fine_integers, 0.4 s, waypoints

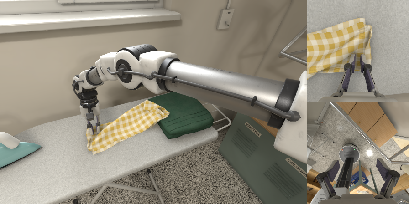R 563 -247 1330, 0 0 -100, 0 -100 0, 96. L 227 829 899, -22 -14 -96, -61 79 3, 13. Camera -124 451 1461, 72 24 -64, 35 -94 4
56338,-24726,133005,31412,0,-29,9600,22654,82914,89854,9393,-27244,901,1337

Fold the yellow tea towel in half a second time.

56353,-24697,133005,31411,-7,-28,9600,20833,85408,89729,9678,-27997,508,1330
